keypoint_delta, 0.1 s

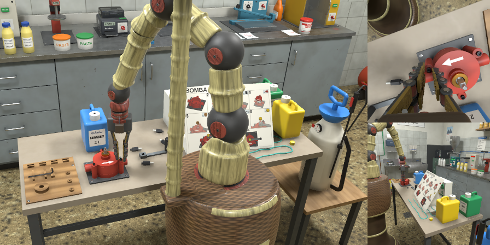R -197 927 1334, 1 100 0, -100 1 -9, 15. Base. Camera 1012, 3 50 87, 100 -6 0

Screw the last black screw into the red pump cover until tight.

R499501500481500504515499494 B500500500
